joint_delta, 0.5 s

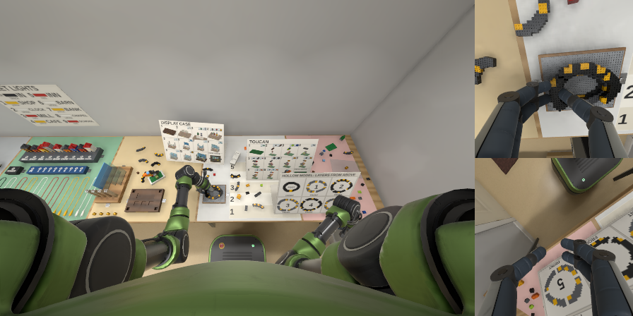R joints 51 -15 106 -38 -80 -105, 223 -500 132, 0 0 -100, 54 84 0, 23, tips 0 -21 146, 12 19 147, -12 19 147. L joints 7 0 79 37 -91 70, 430 197 54, 0 1 -100, -17 -99 -1, 10, tips 0 16 146, 12 -12 146, -12 -11 147. Torso joints 816. Base. Head 0 59. Camera 100 0 1006, 51 0 -86, 0 -100 0

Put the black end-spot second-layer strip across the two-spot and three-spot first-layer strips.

R500500500500500500501t500500500i500500500m500500501 L497504486501509497490t500495499i500503499m500505498 B500500500
